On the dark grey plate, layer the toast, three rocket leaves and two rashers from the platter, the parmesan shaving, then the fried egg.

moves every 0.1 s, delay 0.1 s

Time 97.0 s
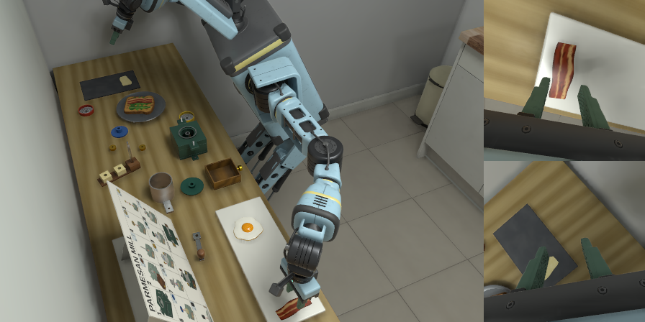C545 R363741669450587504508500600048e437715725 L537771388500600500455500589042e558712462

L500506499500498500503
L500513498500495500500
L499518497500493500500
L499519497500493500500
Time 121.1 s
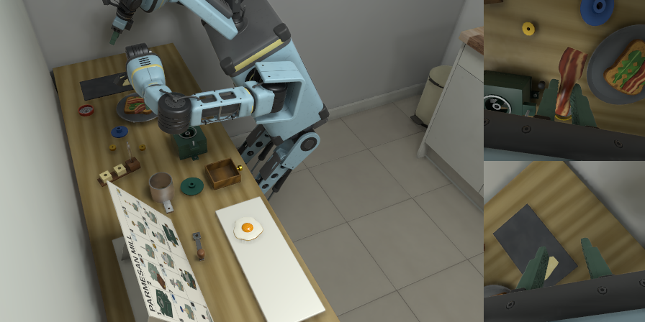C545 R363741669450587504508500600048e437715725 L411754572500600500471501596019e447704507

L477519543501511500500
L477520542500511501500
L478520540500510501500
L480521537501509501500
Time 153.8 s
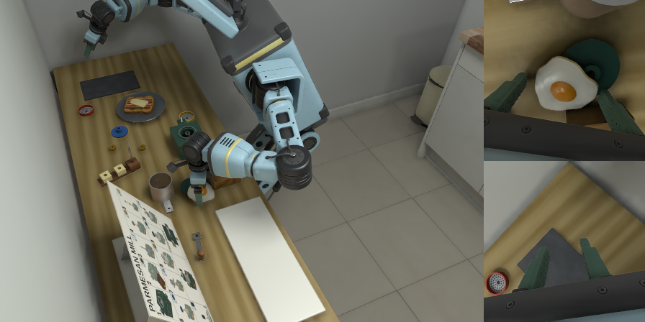C545 R339746652451587510519500598045e419706703 L465781488499600502498498600103e536715456

L500498494
L500498489
L501499486
L500500485
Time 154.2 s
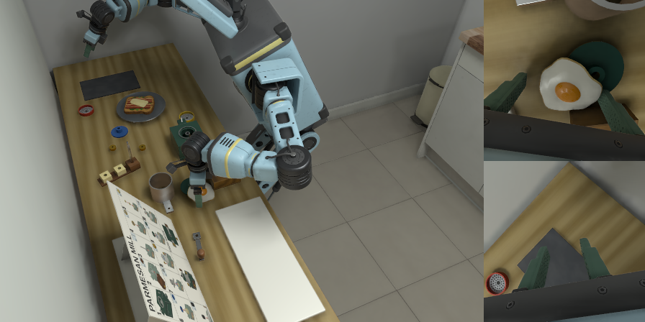C545 R339746652451587510519500598045e419706703 L465780485500600500498500600104e537715456

L500500485
L500500485
L500500486
L500500486
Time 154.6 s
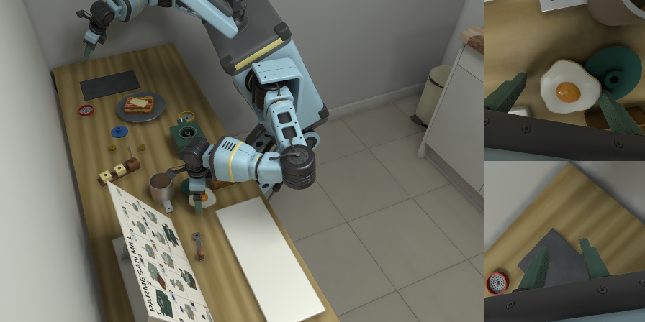C545 R339746652451587510519500598045e419705703 L466780479500600500498500600104e539715457

L500500486
L501500488
L501500493
hold
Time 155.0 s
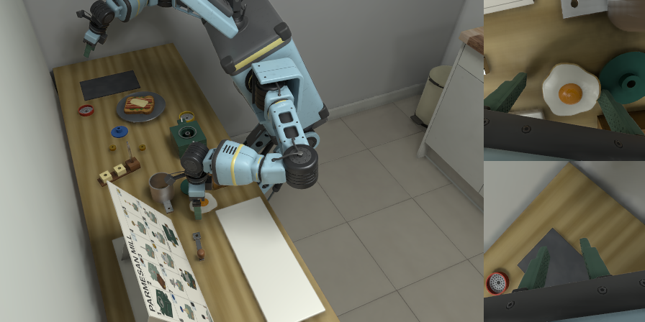C545 R339746652451587510519500598045e419706703 L466780473500600500498500600104e541715457

hold
hold
hold
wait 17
L499500496
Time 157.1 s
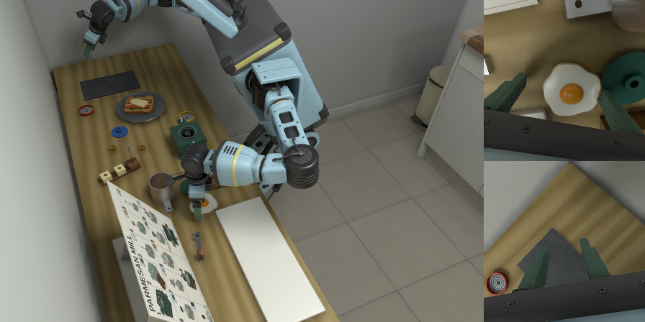C545 R339746652451587510519500598045e419706703 L466780473500600500498500600104e541715457

L499500494
L500499498500501500500
L502498504500504500500
L504497506500513500500
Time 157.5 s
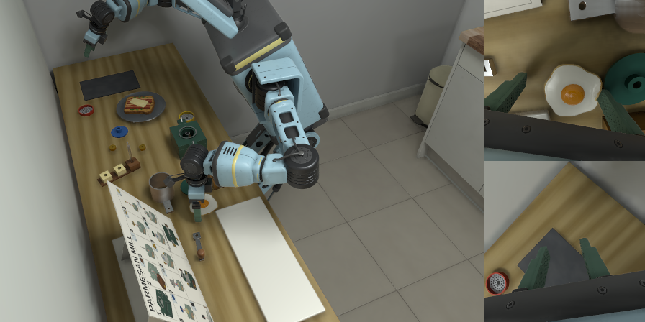C545 R339746652451587510519500598045e419706703 L466780472500600500499500600104e541715457

L506497506499521500500
L506497505499522500500
L505498504500518500500
L503499502500510500500
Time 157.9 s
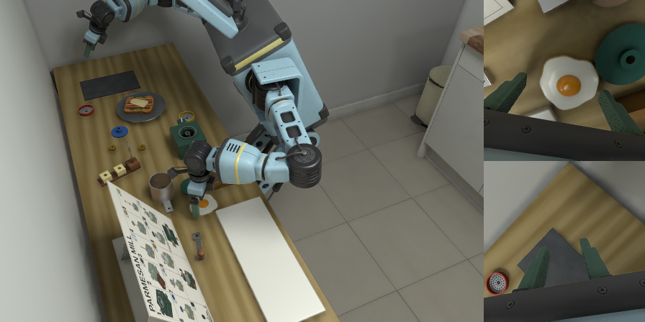C545 R339746652451587510519500598045e419706703 L468779475500600500529500596104e544715457

hold
hold
L500505502
L500510503
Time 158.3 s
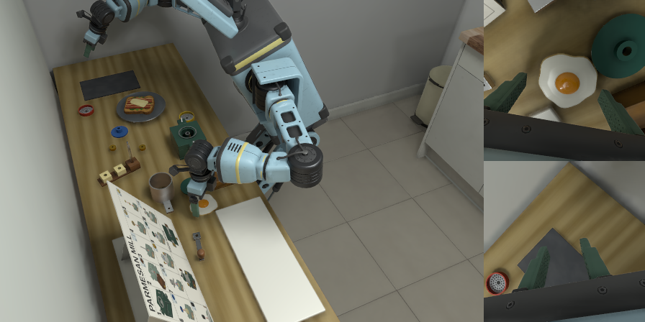C545 R339746652451587510519500598045e419706703 L468779475499600500532501595104e544715458

L500511502
L501510501
L500509500
L500507500
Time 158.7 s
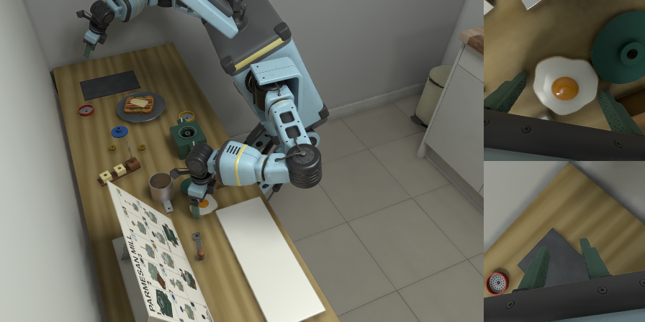C545 R339746652451587510519500598045e419706703 L469783476499600500532500595103e543715457

L500508500500500500500
hold
hold
L500504500500500500500
L500501500
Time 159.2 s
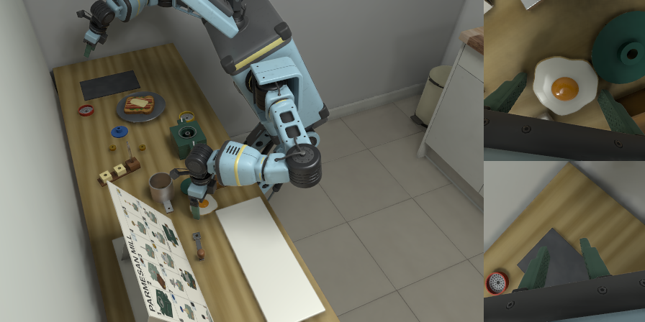C545 R339746653451587510519500598045e419706703 L469783476500600500532500595103e543715457

L500500500
hold
hold
L500500500500500500460
L500500500500500500460
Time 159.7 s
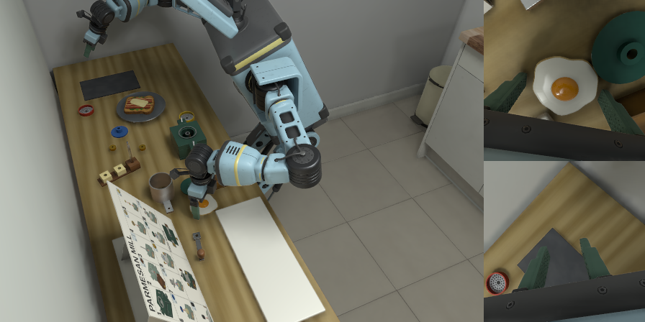C545 R339746652451587510519500598045e419706703 L469783476500600500532500595104e543715457

L500500500500500500460
L500500500500500500469
hold
hold
